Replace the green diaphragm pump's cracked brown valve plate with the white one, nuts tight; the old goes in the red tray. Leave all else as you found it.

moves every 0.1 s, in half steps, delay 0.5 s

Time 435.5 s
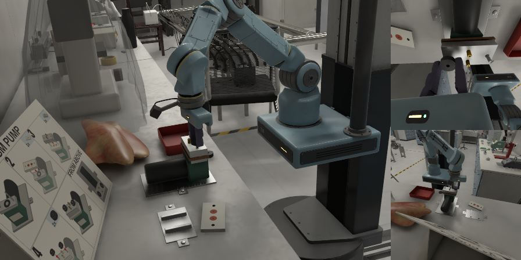C523 R490613494500600500458500591028e518540568

R532510468500594500500
R531524470502592500500
R532542468502590500500e528506459
R532558468500588500500e533508454
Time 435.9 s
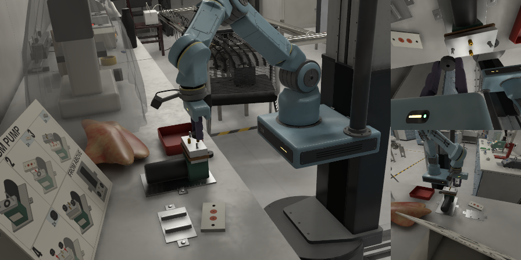C523 R493609491500600500489500599028e523539564

R529566470500586502500e534514450
R527574471500582502500e525522452
R524582475500572500500
R521582480500560500500
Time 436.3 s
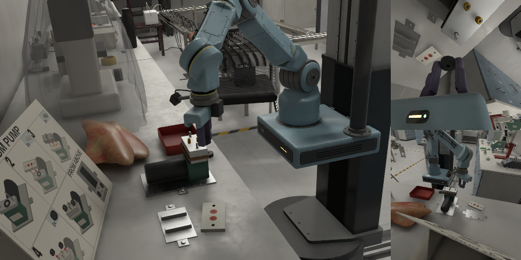C523 R500612484501600500556499583028e528539556

R513568489500536500500
R503546497
R498530500
R500520500
